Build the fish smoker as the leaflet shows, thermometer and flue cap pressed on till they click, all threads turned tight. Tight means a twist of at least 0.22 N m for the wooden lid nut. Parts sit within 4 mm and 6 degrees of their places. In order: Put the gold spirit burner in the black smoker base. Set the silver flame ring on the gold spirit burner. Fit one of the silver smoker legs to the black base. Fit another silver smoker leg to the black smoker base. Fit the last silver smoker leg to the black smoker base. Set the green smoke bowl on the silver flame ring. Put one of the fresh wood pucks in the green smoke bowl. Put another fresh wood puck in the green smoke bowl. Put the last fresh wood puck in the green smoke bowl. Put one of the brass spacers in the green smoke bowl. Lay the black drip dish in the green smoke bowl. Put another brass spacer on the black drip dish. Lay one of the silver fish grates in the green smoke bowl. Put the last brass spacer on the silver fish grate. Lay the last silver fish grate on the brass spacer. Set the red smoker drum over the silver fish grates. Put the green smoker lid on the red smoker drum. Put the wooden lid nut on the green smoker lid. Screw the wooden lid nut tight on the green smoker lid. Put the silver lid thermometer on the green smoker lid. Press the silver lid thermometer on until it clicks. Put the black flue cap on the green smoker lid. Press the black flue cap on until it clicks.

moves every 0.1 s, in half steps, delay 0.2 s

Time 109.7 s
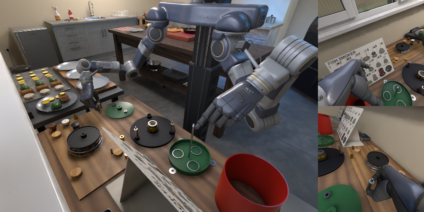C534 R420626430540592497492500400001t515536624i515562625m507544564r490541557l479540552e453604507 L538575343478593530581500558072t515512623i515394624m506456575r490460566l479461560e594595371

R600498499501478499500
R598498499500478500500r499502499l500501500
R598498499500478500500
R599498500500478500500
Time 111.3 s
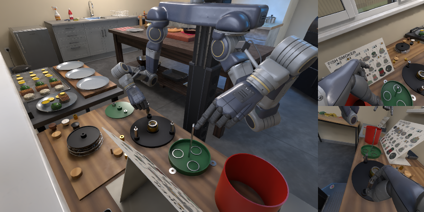C534 R482626428538591515538500408002t515536624i515562625m507545562r490543556l478542551e481616503 L538575343478593530581500558072t515512623i515394624m506456575r490460566l479461560e594595371

R503506508497498497500
R504508510497500497500
R506508508497500497500
R506508506497498497500
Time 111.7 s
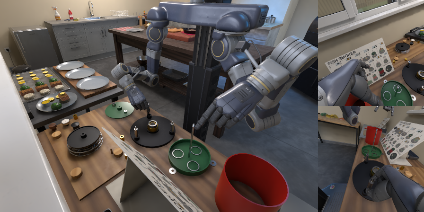C534 R483627429539591514539498408002t515536624i515562625m507545562r490543556l478542551e483617503 L538575343478593530581500558072t515512623i515394624m506456575r490460566l479461560e594595371

R506508506
R503508506499500499500
R502508504
R502510504
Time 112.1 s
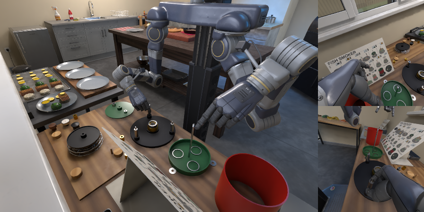C534 R484629430540591513539496408002t515536624i515562625m507545562r490543556l478542551e489618502 L538575343478593530581500558072t515512623i515394624m506456575r490460566l479461560e594595371

R500510503
R500510503
R500508503
R500508503
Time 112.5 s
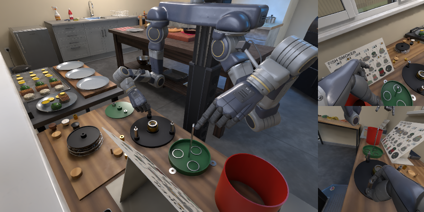C534 R484631430540591513539496408002t515536624i515562625m507545562r490543556l478542551e493618501 L538575343478593530581500558072t515512623i515394624m506456575r490460566l479461560e594595371

R500508503
R501508501t500512496
R500510503
R500510503
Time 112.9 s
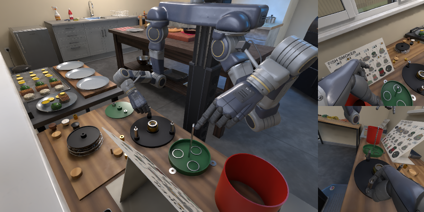C534 R484633430540591513539496408002t515536624i515562625m507545562r490543556l478542551e495618500 L538575343478593530581500558072t515512623i515394624m506456575r490460566l479461560e594595371

hold
hold
Rt501510497i502488496 L494510500500508500500t500498500i500501500e509498503
Rt500504499i501495499 L489522495500518500500t500492502i500508502m500500499r500500499l500499499e516496504
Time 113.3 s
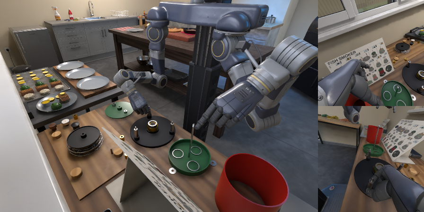C534 R484634430540591513539496408002t515536624i515562625m507545562r490543556l478542551e497618500 L538575343478593530581500558072t515512623i515394624m506456575r490460566l479461560e594595371

Rt500499500i500501500 L486532489500524500500t500498501i500502501l500499500e516494504
R501498501 L481536488500528500500t500496501i500503501e513492501
R501484501t500498500i500501500 L480538489500530500500t500498500e511490497
R501466501t500501500 L481540488500530500500t500495500i500505500e510486493
